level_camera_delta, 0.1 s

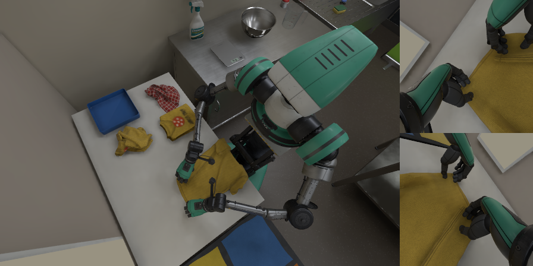R -13 1070 247, 0 100 0, -48 0 -88, 23, tips 15 28 124, 21 66 125, 4 66 125, -12 66 121, -27 68 109. L 26 1074 97, 0 100 0, 100 0 9, 22, tips 15 -28 124, 21 -65 125, 4 -65 125, -12 -66 122, -27 -68 109. Base. Camera 1916, 5 90 43, 100 -5 0

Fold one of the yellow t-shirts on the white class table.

R500502500500500500499t500500500m500500500r500500500 L500502500500500500501t500500500i500500500m500500500r500500500l500500500
